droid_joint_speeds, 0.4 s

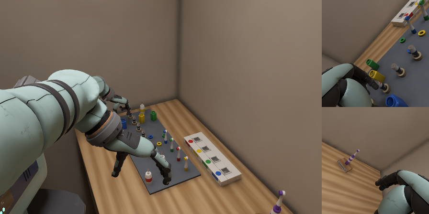R joints 135 39 -89 121 -116 93 -98, 341 33 1205, 0 0 -100, 100 0 0, 81, tips 13 -10 103, 18 89 104, 3 90 105. L joints -41 39 49 96 85 -64 3, 125 682 892, 0 0 -100, -86 -51 0, 22, tips 13 -15 104, 13 -63 105, 5 -36 62. Torso joints 314. Base. Camera 423 -310 1586, -10 84 -54, 99 10 -2

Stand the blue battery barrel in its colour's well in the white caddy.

[0.00, 0.00, 0.00, 0.00, 0.00, 0.00, 0.00, 0.00, 0.000, 0.000, 0.000, 0.000, 0.000, 0.000, 0.000, 0.000, 0.000, 0.02, -0.03, -0.02, 0.01, -0.11, 0.02, 0.12, 0.72, 0.000, 0.000, 0.000, 0.000, 0.000, 0.000, 0.000, 0.000, 0.000, 0.000, 0.000, 0.000, 0.000]
